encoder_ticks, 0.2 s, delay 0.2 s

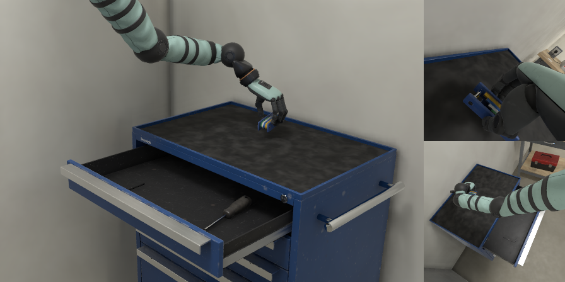R joints -6 35 50 63 -47 10, 605 -115 161, 7 -4 -100, 42 -90 6, 31, tips 15 23 124, 23 70 125, 5 67 126, -12 65 122, -32 64 110. Torso joints 510. Base. Camera -679 -1150 691, 66 67 -35, 71 -70 1
1975,2449,2621,2769,1508,2164,31,15,23,124,23,70,125,5,67,126,-12,65,122,-32,64,110,510,0,0,2048

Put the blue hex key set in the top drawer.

1950,2315,2918,2828,1466,1981,16,17,48,117,22,57,122,5,58,122,-12,61,121,-32,64,110,510,0,0,2048
